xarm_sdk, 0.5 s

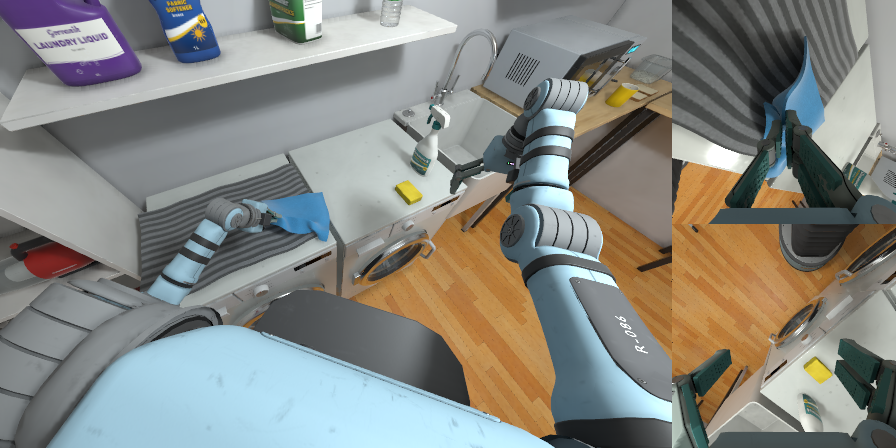R 553 -212 1126, 0 0 -100, 0 100 0, 120. L 428 344 956, 57 -3 -82, 82 3 57, 3. Camera 87 21 1556, 53 16 -83, 30 -95 0
right.set_servo_cartesian([552.7, -211.6, 1126.3, 180.0, -0.1, 180.0])
right.set_gripper_position(850)
left.set_servo_cartesian([428.2, 343.8, 955.9, 144.9, 2.2, 90.3])
left.set_gripper_position(22)

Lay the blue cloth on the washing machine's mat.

right.set_servo_cartesian([552.9, -211.6, 1126.2, 180.0, -0.1, 180.0])
left.set_servo_cartesian([419.3, 359.1, 953.3, 145.2, -0.2, 89.8])
left.set_gripper_position(0)
